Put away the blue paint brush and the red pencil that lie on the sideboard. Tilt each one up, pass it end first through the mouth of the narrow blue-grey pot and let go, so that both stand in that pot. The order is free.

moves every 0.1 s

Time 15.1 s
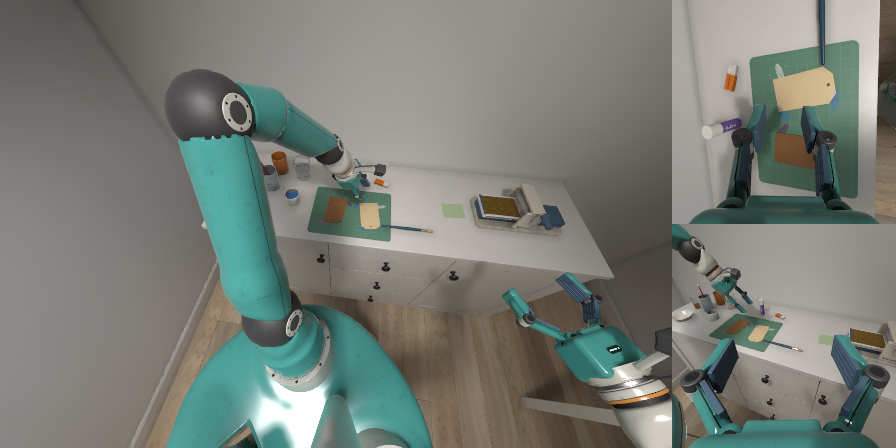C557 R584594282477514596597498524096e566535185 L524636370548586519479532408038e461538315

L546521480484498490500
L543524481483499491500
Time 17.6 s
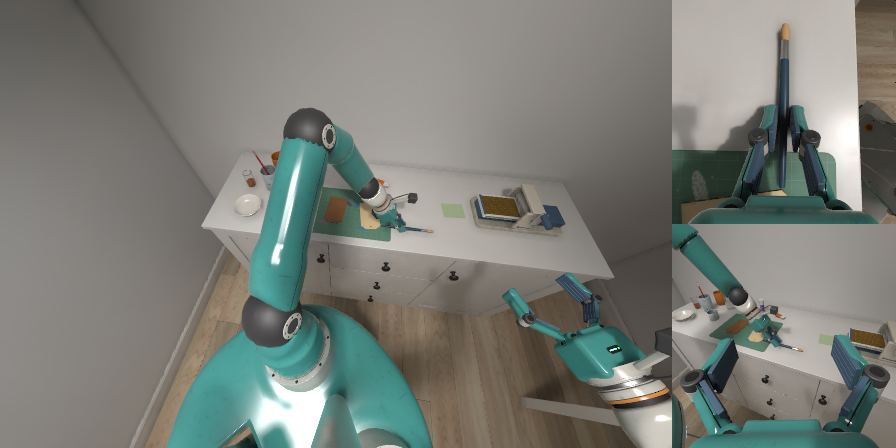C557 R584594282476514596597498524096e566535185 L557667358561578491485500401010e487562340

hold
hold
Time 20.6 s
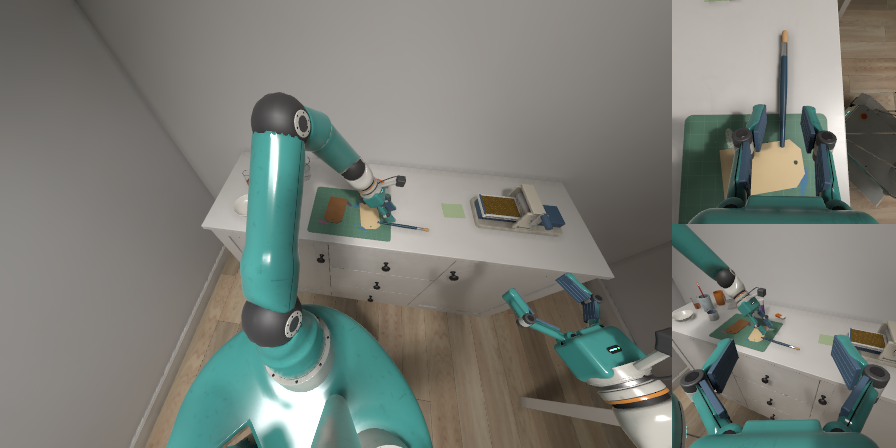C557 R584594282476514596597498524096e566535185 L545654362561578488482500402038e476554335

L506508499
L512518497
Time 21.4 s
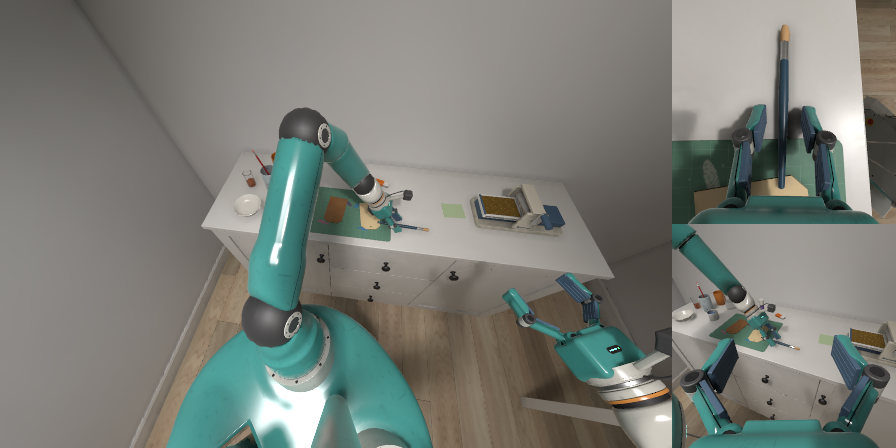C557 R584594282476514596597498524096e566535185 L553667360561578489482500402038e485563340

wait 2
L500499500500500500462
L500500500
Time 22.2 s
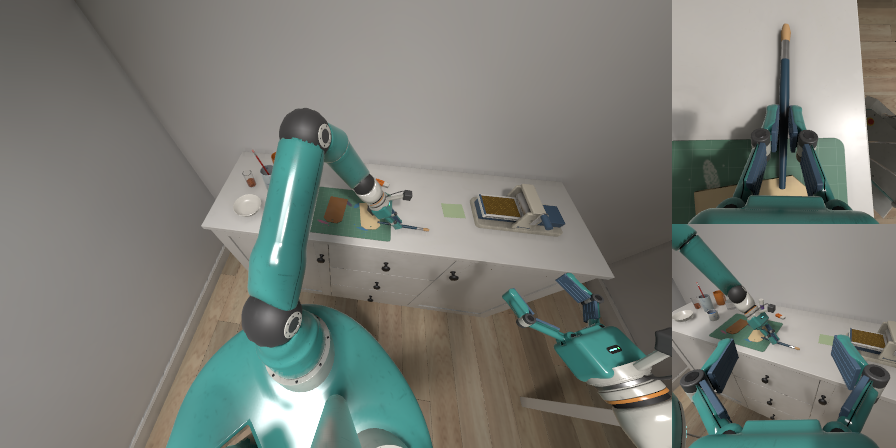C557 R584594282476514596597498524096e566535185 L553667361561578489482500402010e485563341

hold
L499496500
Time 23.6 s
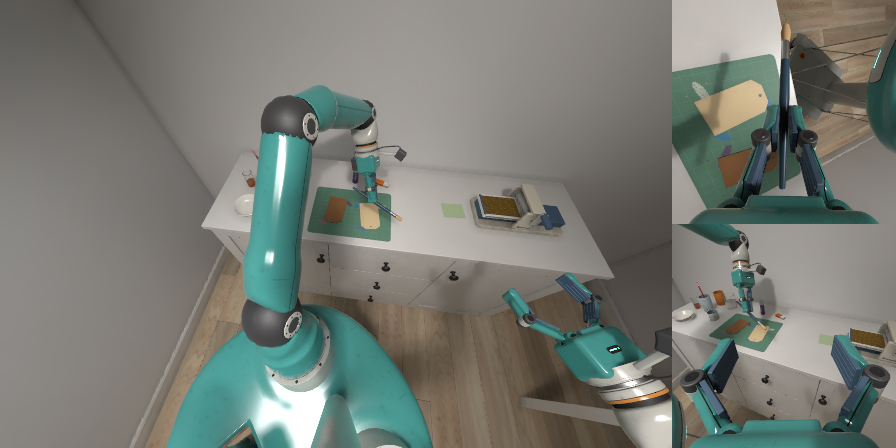C557 R584594282476514596597498524096e566535185 L525633364516586452462461416010e480555336

L465482504498508516500
L465483505500508516500
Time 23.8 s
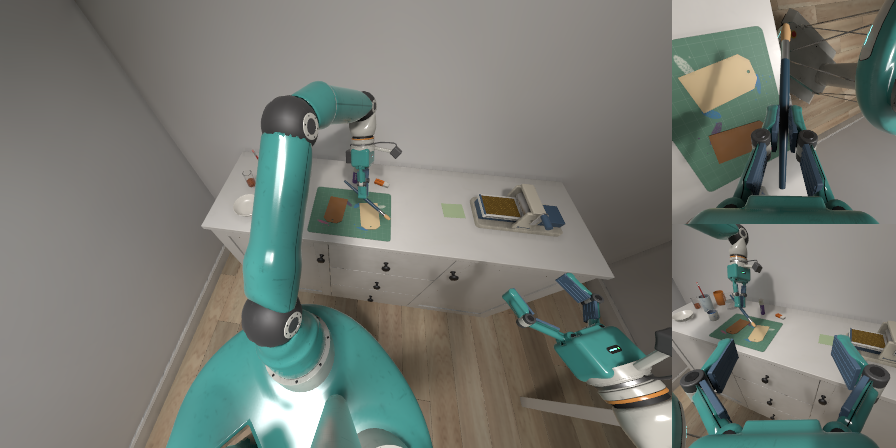C557 R584594282476514596597498524096e566535185 L518629365504587451462456419010e480555335

L466484506502508517500
L466485507504508517500
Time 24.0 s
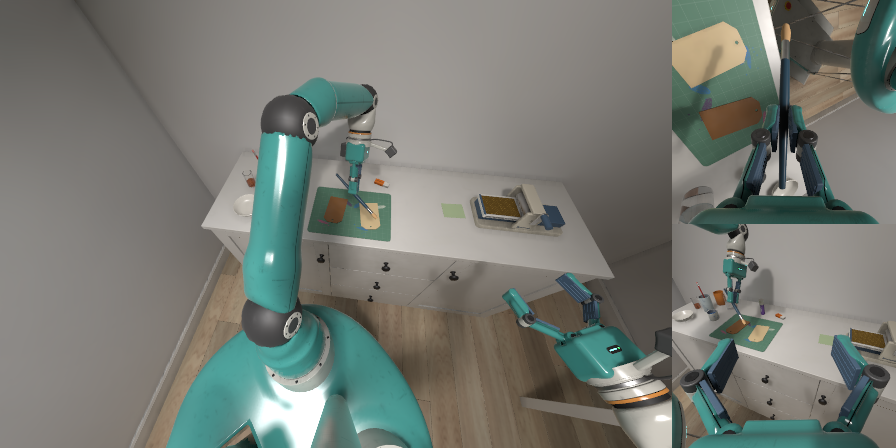C557 R584594282476514596597498524096e566535185 L510626366490588453464453420010e480555335

L466486508505509516500
L465487510506508515500
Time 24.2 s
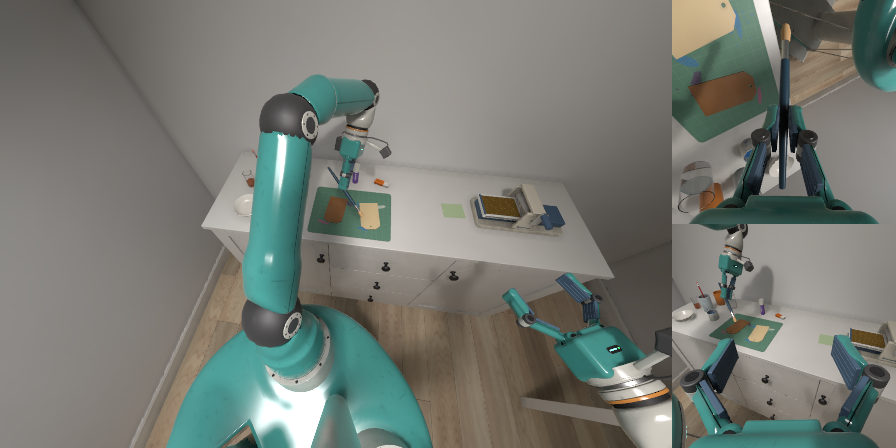C557 R584594282476514596597498524096e566535185 L503623368477588458464452420010e480554334

L465488512508508514500
L466488513509508513500
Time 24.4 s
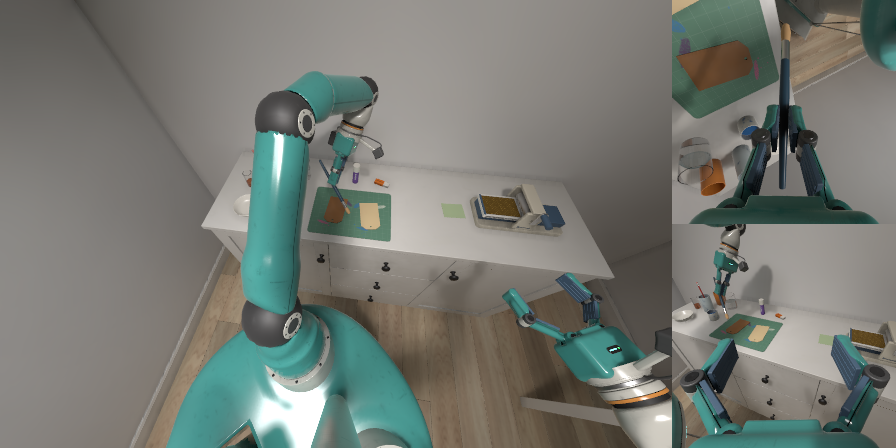C557 R584594282476514596597498524096e566535185 L495621371466587465465453419010e479552333

L466488514511508512500
L466489515512508511500
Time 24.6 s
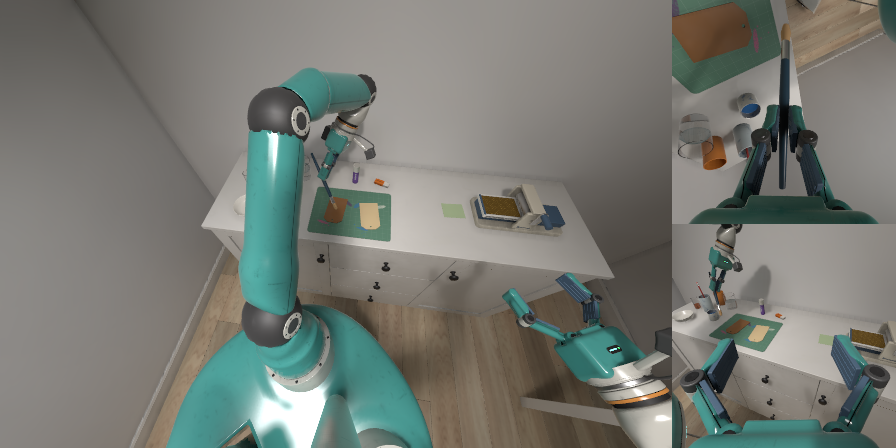C557 R584594282476514596597498524096e566535185 L488619374457586474464457417010e477550331

L466489516513508510500
L466490517514509509500
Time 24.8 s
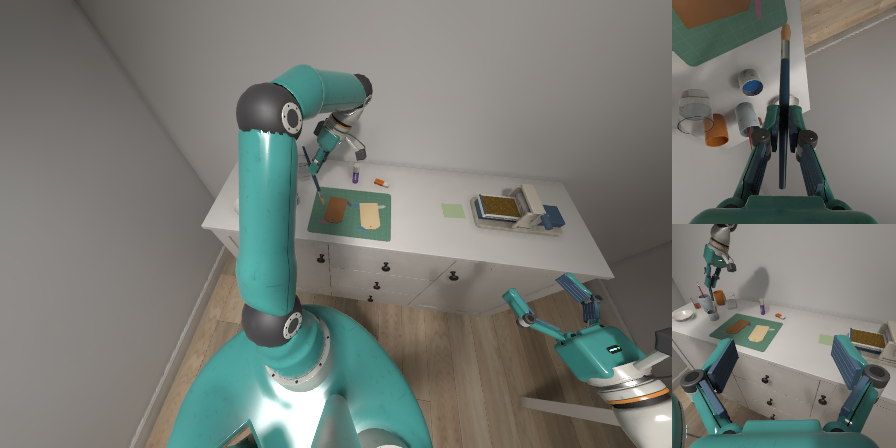C557 R584594282476514596597498524096e566535185 L481617378450585485462463415010e474547328

L466490517515509507500
L467491517515508505500
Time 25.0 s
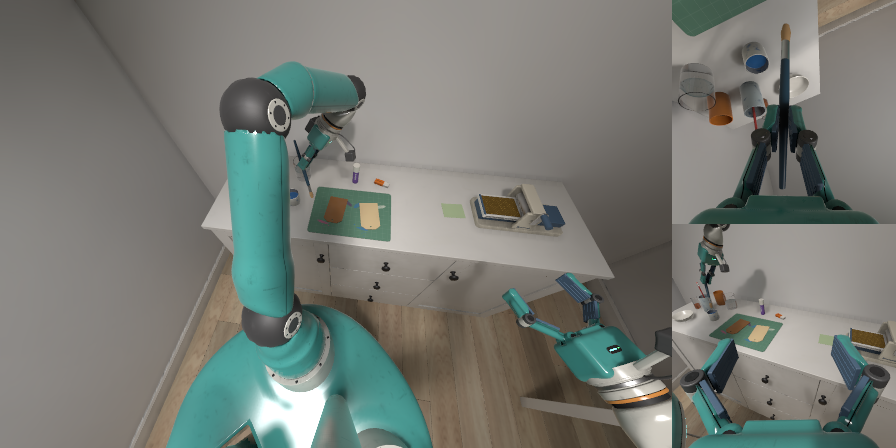C557 R584594282476514596597498524096e566535185 L473615382445583498458470414010e471544325

L467491517515508503500
L467492517516509502500
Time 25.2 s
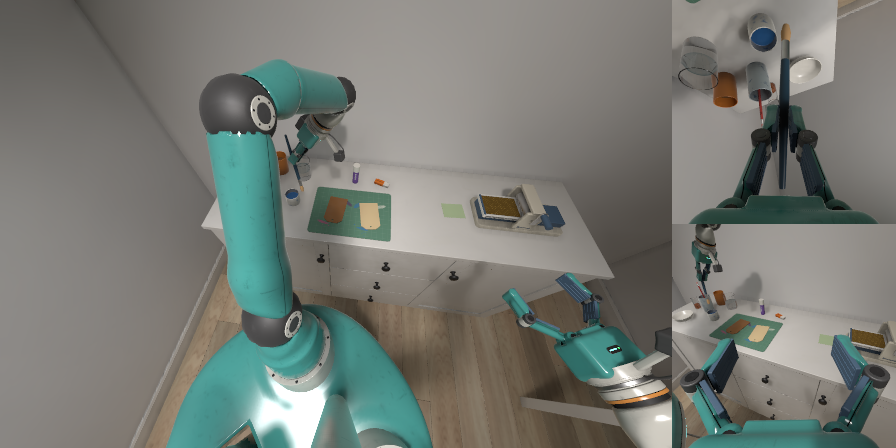C557 R584594282476514596597498524096e566535185 L466613386444582511453479414010e467542321

L468492516516509502500
L471492514515509501500
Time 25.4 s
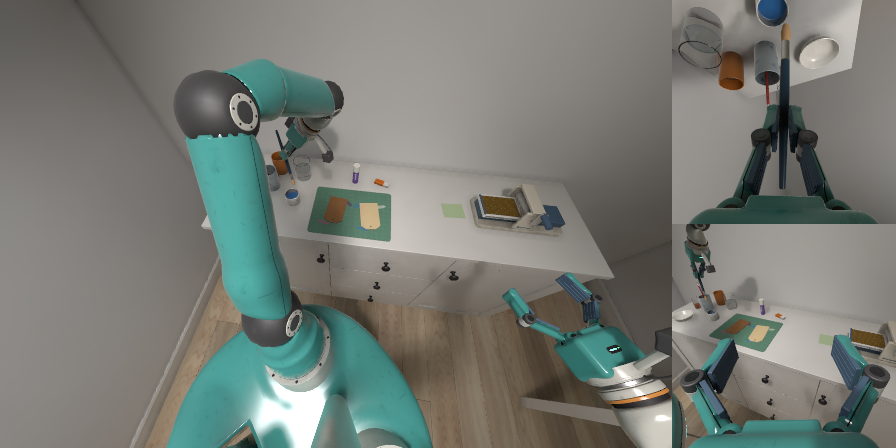C557 R584594282476514596597498524096e566535185 L460612389444579524448489415010e463539317

L475493512513508500500
L481494508509506499500
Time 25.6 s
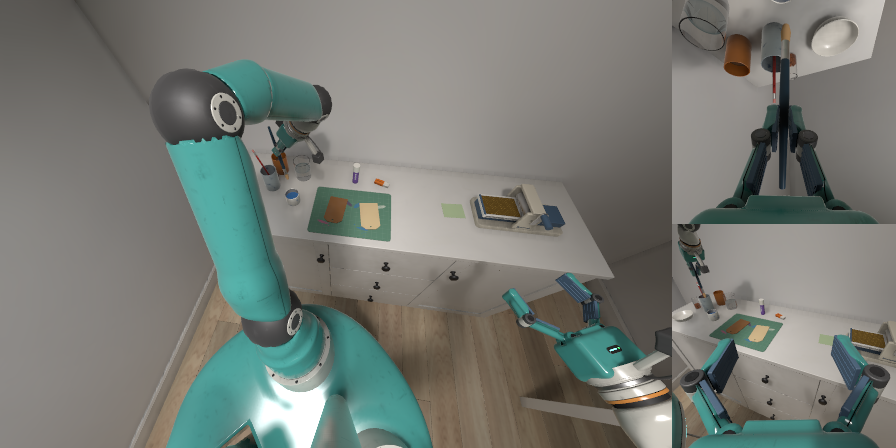C557 R584594282476514596597498524096e566535185 L455611391446577534443496418010e459537313

L488496504506503499500
hold
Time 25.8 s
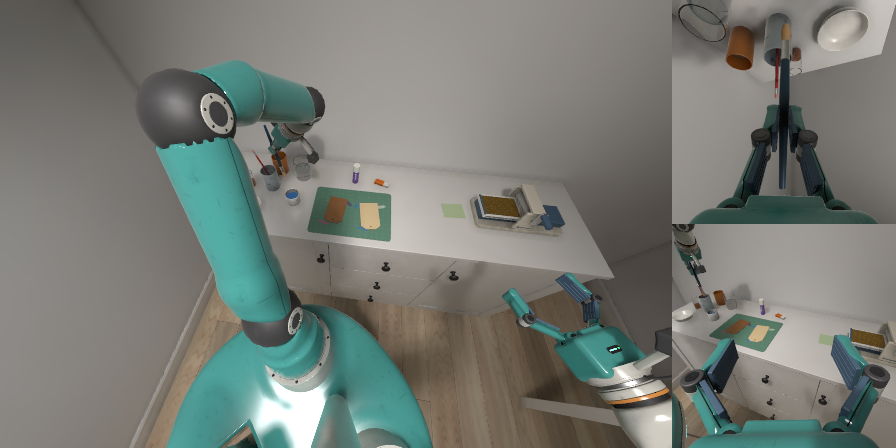C557 R584594282476514596597498524096e566535185 L453610392447576538442500419010e457536311

hold
L500498500
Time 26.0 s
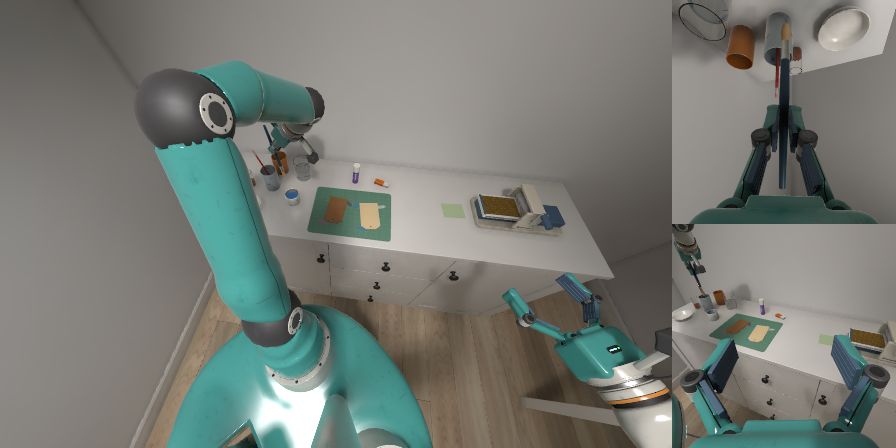C557 R584594282476514596597498524096e566535185 L453610392447576538442500419010e457536310

hold
L498499501
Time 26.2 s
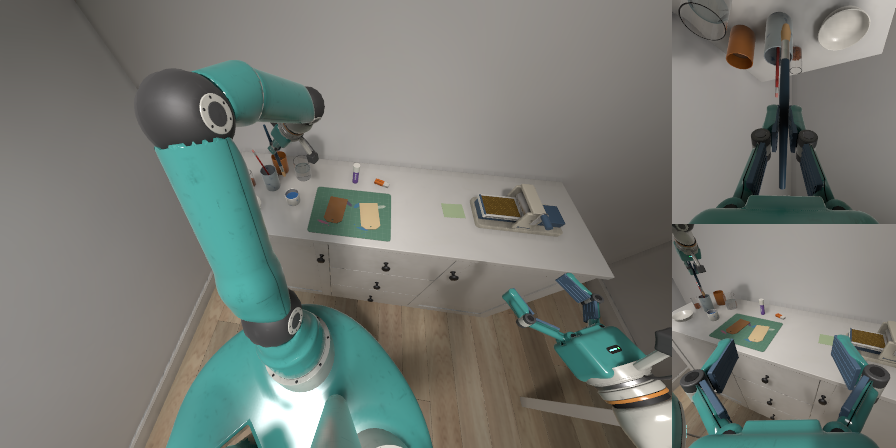C557 R584594282476514596597498524096e566535185 L453610392447576538442500419010e457536310

L493499505
L485499510
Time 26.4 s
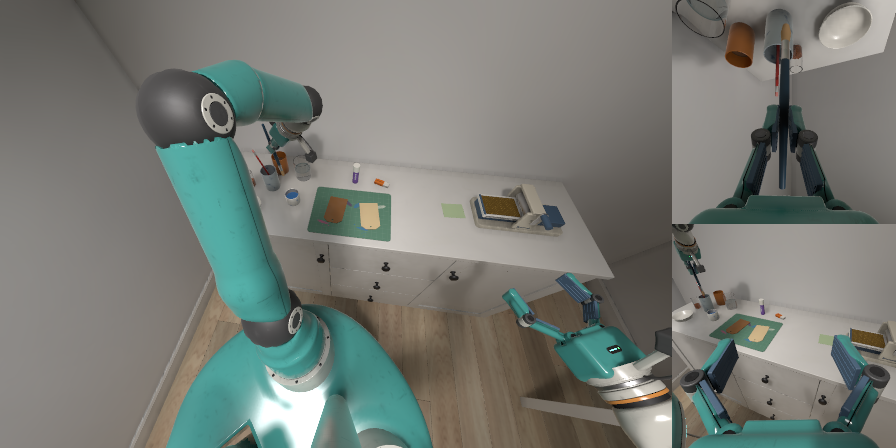C557 R584594282476514596597498524096e566535185 L451610394447576538442499419010e457536311

L474500518
L465501525
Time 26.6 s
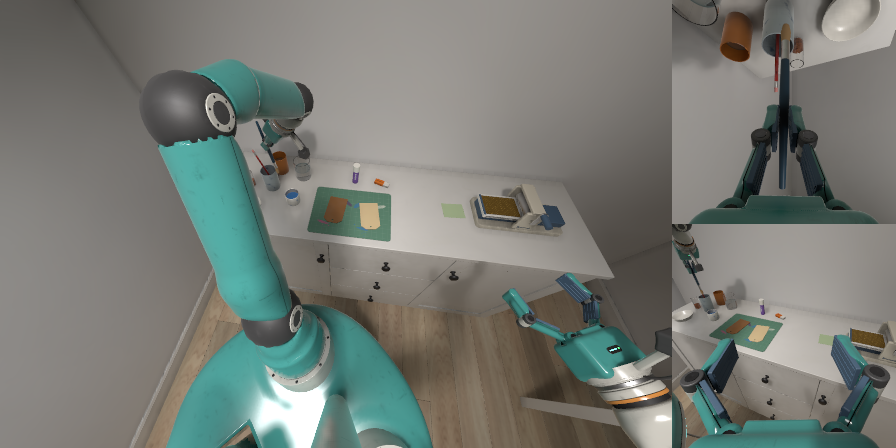C557 R584594282476514596597498524096e566535185 L444610398447576537442499419010e457537312

L461504528
L462508527
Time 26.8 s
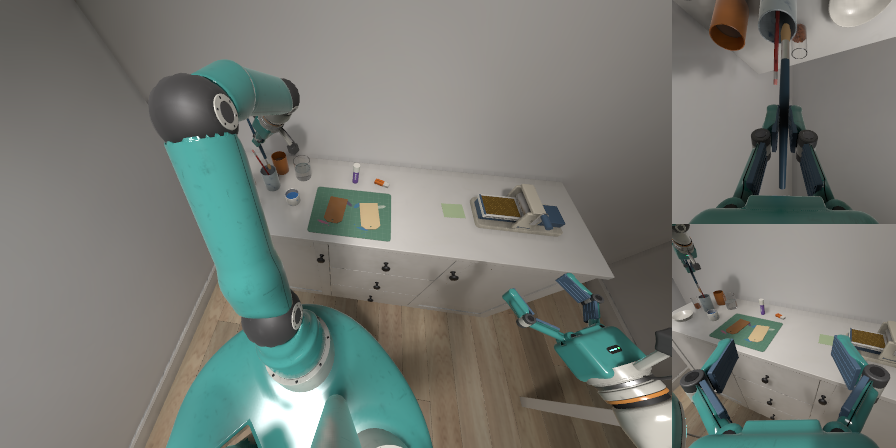C557 R584594282476514596597498524096e566535185 L436612404447576537442499418010e456539316

L471519520
L482530512
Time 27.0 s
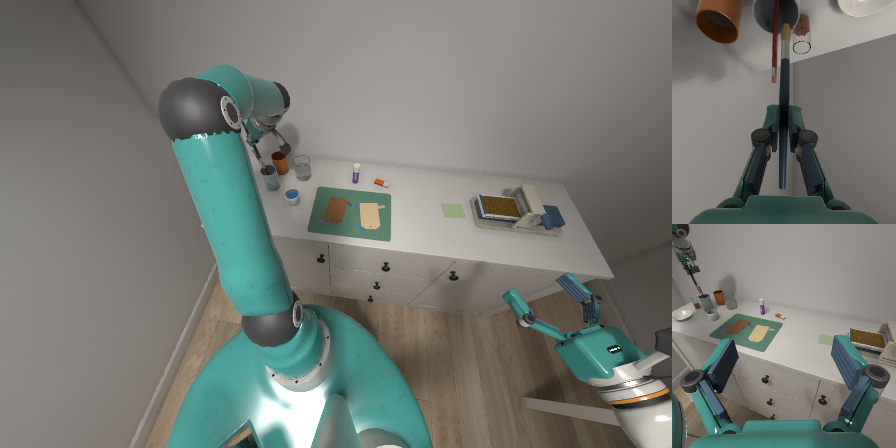C557 R584594282476514596597498524096e566535185 L430617408447576537442499418010e455542320

L494535504
L502534499
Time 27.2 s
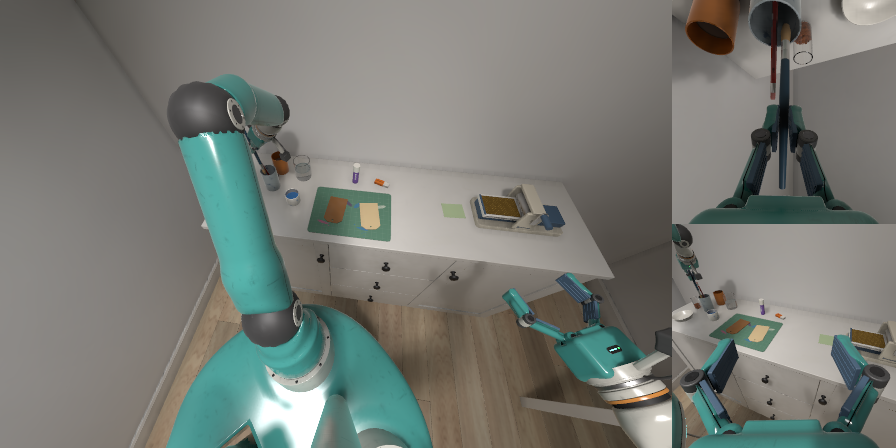C557 R584594282476514596597498524096e566535185 L430625409447576538442499419010e454545323

L505531496
L505528496
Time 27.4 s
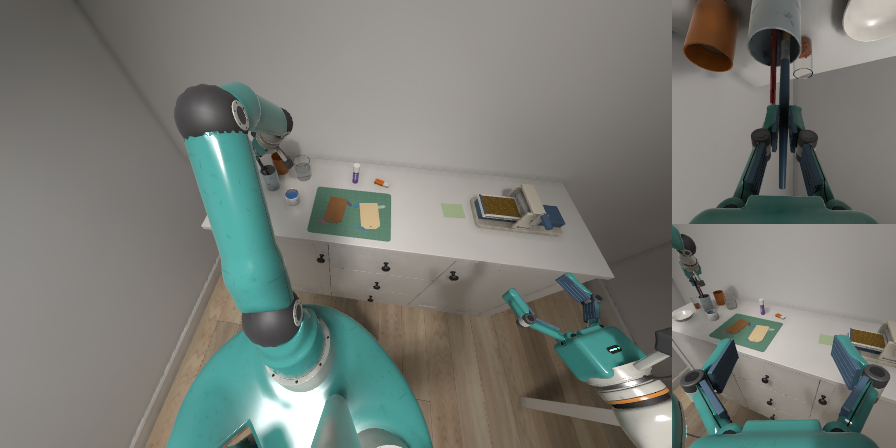C557 R584594282476514596597498524096e566535185 L431631408447576538442500419010e454547326

L504525497
L503522498
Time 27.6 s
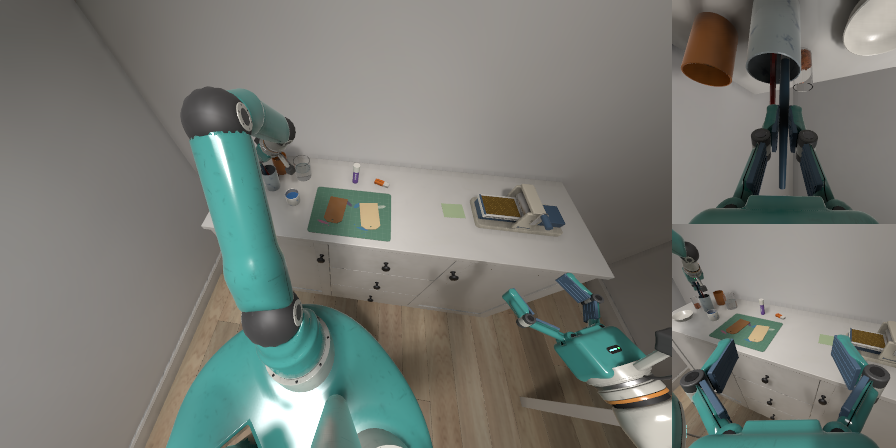C557 R584594282476514596597498524096e566535185 L431637407447576538442499419010e455548328

L502515498
L502509498
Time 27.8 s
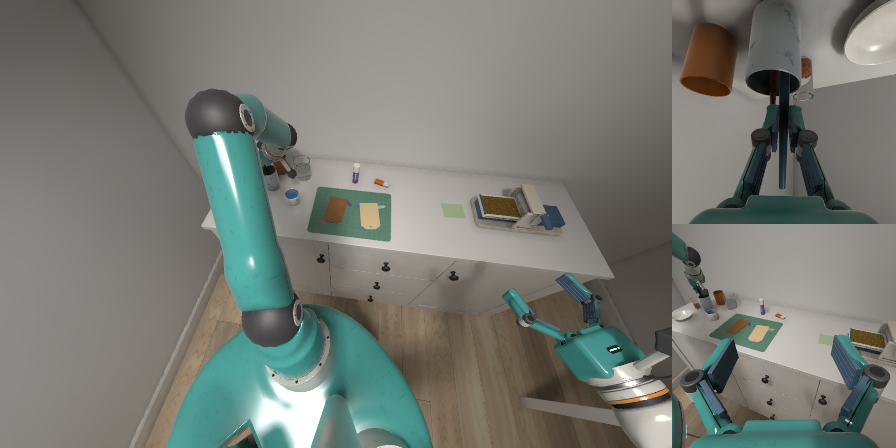C557 R584594282476514596597498524096e566535185 L432640407447576538442500419010e455550330

hold
L500500500500501500500
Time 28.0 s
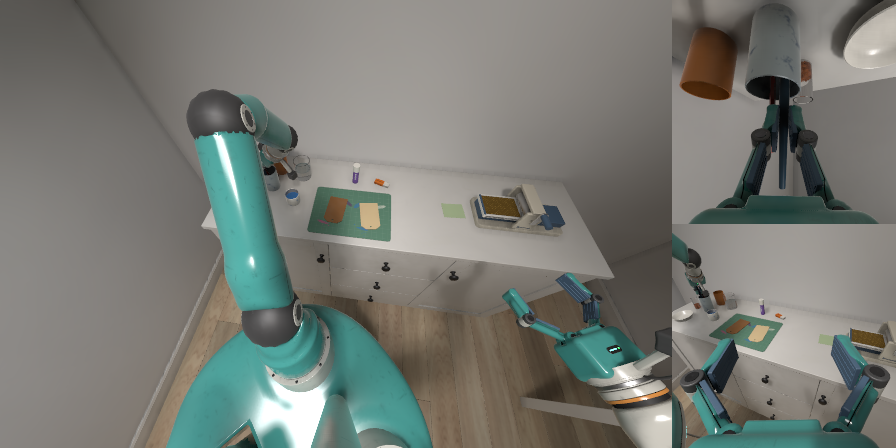C557 R584594282476514596597498524096e566535185 L432641407447576538442500419010e455550330

hold
hold
L500499500500500500540
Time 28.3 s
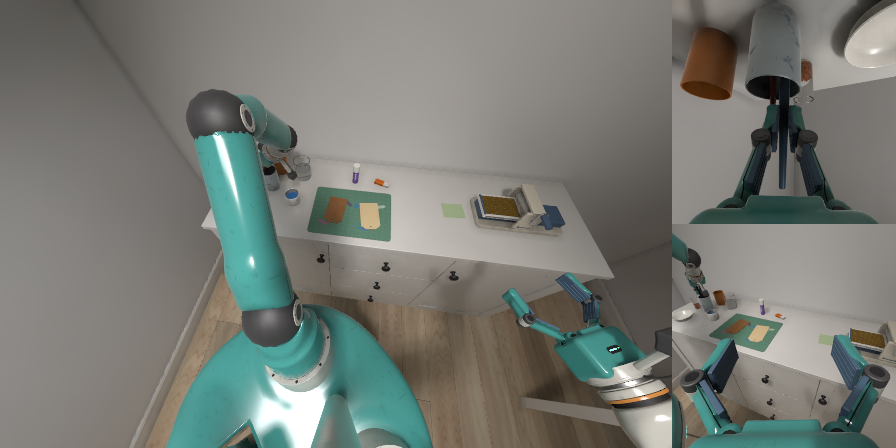C557 R584594282476514596597498524096e566535185 L432641407447576538441500419010e455550330

L500499500
hold
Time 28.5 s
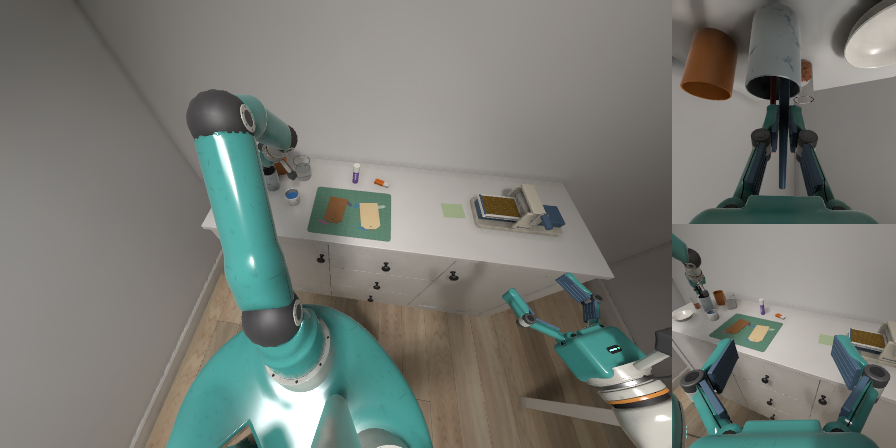C557 R584594282476514596597498524096e566535185 L432641407447576538441499419012e455550330

hold
hold
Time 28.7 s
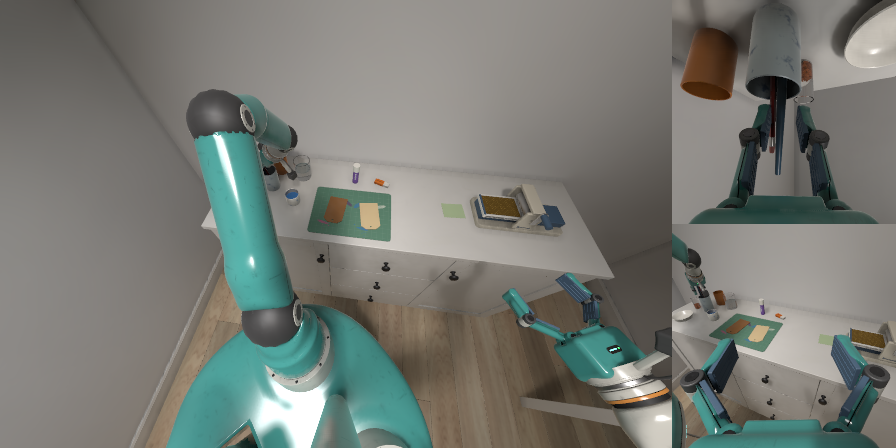C557 R584594282476514596597498524096e566535185 L432641407447576538441499419034e455550330

hold
hold
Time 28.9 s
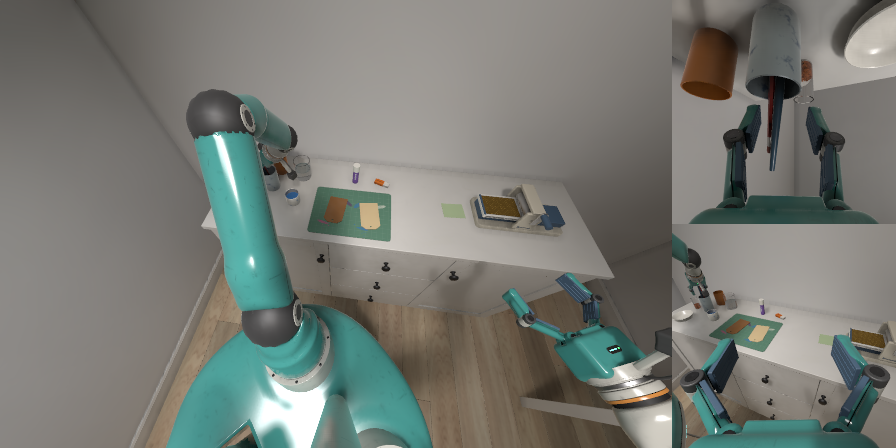C557 R584594282476514596597498524096e566535185 L432641407447576538441499419050e455550330

hold
L500498499
L501497498
